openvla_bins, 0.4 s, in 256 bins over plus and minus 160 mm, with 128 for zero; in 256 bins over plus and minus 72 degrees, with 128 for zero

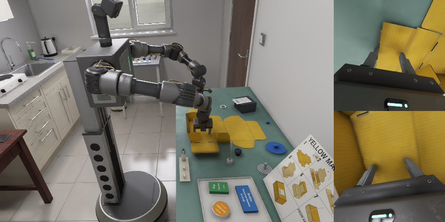R 221 134 1363, 8 61 79, 100 -3 -7, 80. L 236 -12 1599, 6 92 38, -4 39 -92, 57. Base. Camera 829, -7 -86 -50

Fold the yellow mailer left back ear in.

128 128 128 128 128 128 186 126 112 113 117 129 128 128 128 128 128
